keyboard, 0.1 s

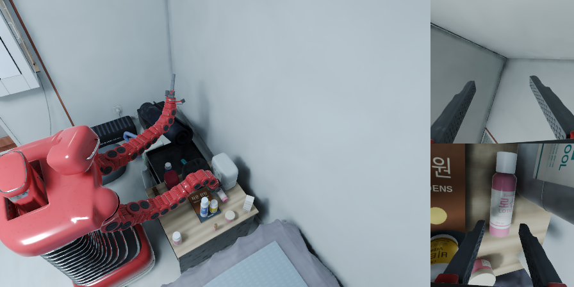R 128 1558 890, 36 93 12, 79 -37 48, 50. L -205 1047 1439, 11 -83 55, -5 54 84, 80. Camera 2070, 5 76 64, 100 -6 0

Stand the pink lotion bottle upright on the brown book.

R> d2 f6
